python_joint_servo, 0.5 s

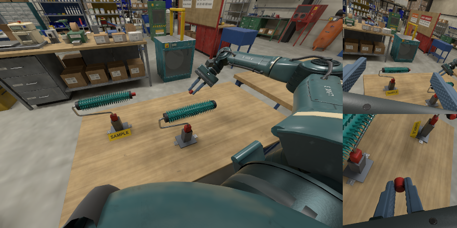R joints 98 71 -104 74 -42 78 -125, 490 -382 235, 12 69 -72, 83 33 45, 17. L joints 11 65 87 132 -58 92 22, 207 340 564, 85 -52 -7, -51 -86 4, 110. Torso joints 403. Base. Head -29 44. Camera 101 -40 555, 63 -35 -69, -49 -87 0
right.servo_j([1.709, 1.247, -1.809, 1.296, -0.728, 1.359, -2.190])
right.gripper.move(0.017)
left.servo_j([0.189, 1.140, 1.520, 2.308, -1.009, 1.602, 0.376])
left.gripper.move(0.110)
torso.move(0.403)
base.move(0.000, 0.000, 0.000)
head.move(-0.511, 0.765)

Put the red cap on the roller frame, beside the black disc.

right.servo_j([1.597, 1.440, -1.779, 1.187, -0.455, 1.542, -2.210])
right.gripper.move(0.009)
left.servo_j([0.189, 1.139, 1.521, 2.308, -1.009, 1.603, 0.377])
head.move(-0.508, 0.764)
